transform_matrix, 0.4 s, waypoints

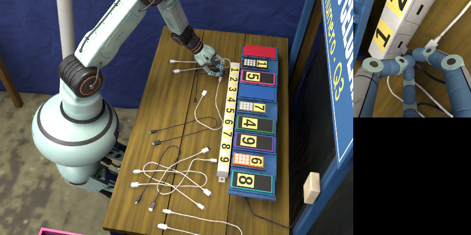R 525 194 31, 65 -22 -73, -69 23 -68, 4, tips 0 -4 141, 14 1 146, -13 1 146. Base. Camera 164 -978 1232, 8 61 -78, 99 -15 -1
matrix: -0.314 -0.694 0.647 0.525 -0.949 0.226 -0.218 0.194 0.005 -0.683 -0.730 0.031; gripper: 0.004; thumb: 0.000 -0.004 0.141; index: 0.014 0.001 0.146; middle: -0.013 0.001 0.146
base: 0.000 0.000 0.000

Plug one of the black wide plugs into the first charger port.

matrix: -0.302 -0.709 0.638 0.534 -0.953 0.239 -0.185 0.189 -0.022 -0.663 -0.748 0.032; gripper: 0.000; thumb: 0.000 -0.001 0.140; index: -0.007 -0.003 0.135; middle: 0.006 -0.003 0.135
